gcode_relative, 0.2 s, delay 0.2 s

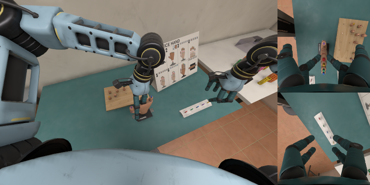R 389 -319 201, 0 0 -100, 100 -4 0, 45, tips 19 -31 131, 19 31 131, -19 31 131, -19 -31 131. L 315 48 218, -12 23 -97, 89 46 0, 112, tips 19 84 122, 19 -84 122, -19 -13 131, -19 15 131. Base. Camera 122 6 567, 55 6 -83, 10 -99 0

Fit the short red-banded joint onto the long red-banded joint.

T2 G91 G1 X0.1 Y0.0 Z-1.2
